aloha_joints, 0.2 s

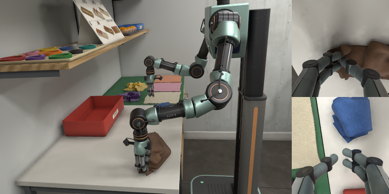R joints 14 1 95 1 -108 -89, 484 -241 104, 0 0 -100, 1 100 0, 8, tips 0 -13 145, 12 12 147, -12 11 146. L joints 5 37 74 41 -84 64, 422 485 18, -2 -7 -100, -28 -96 7, 0, tips 0 8 146, 12 -6 147, -12 -4 147. Torso joints 802. Base. Camera 236 1326 630, 17 -93 -32, -98 -16 -7
[0.087, 0.647, 1.292, 0.716, -1.460, 1.110, 0.00, 0.000, 0.008, 0.146, 0.012, -0.006, 0.147, -0.012, -0.004, 0.147, 0.236, 0.010, 1.660, 0.010, -1.893, -1.559, 0.06, 0.000, -0.013, 0.145, 0.012, 0.012, 0.147, -0.012, 0.011, 0.146, 0.802, 0.000, 0.000, 0.000]

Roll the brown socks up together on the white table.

[0.083, 0.645, 1.299, 0.706, -1.465, 1.116, 0.00, 0.000, -0.008, 0.139, 0.012, 0.006, 0.142, -0.012, 0.006, 0.142, 0.237, 0.009, 1.659, 0.009, -1.893, -1.559, 0.06, 0.000, -0.014, 0.146, 0.012, 0.012, 0.146, -0.012, 0.011, 0.146, 0.802, 0.000, 0.000, 0.000]
